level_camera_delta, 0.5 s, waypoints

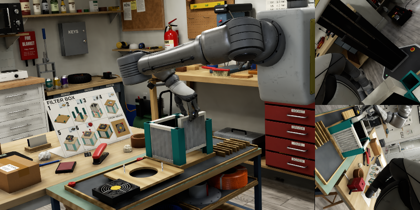R 421 275 2063, -40 82 41, -76 -5 -65, 25, tips 14 22 134, 16 80 135, 7 47 80, -11 43 71. L 103 402 1625, 19 97 17, -69 0 73, 14, tips 16 -34 134, 26 -64 136, 7 -65 135, -11 -46 60. Base. Camera 617, -1 21 98, 100 7 0

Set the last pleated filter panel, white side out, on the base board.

R500500500500500500501t500500500i500500500m500500500r500500499 L501539500500500500486t502475491i497515494m500511495r500500500 B500500500
